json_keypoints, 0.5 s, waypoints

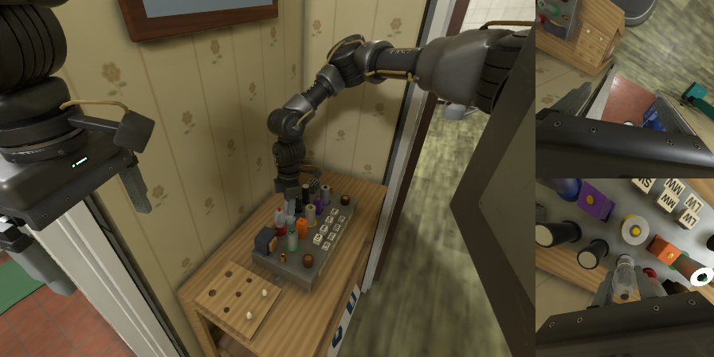R 447 -412 110, 1 -1 -100, -47 88 -1, 35. L 557 63 454, 0 0 -100, 0 100 0, 110. Base. Camera 308 203 671, 26 -77 -58, -96 -28 -6
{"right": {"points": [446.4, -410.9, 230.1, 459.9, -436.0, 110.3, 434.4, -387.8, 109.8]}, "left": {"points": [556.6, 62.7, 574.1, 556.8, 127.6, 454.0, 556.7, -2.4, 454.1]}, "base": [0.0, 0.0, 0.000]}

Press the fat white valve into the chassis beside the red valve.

{"right": {"points": [445.9, -411.2, 210.8, 451.1, -420.4, 90.9, 441.6, -402.5, 90.8]}, "left": {"points": [558.5, 62.0, 573.2, 558.4, 127.0, 453.2, 558.4, -3.0, 453.2]}}
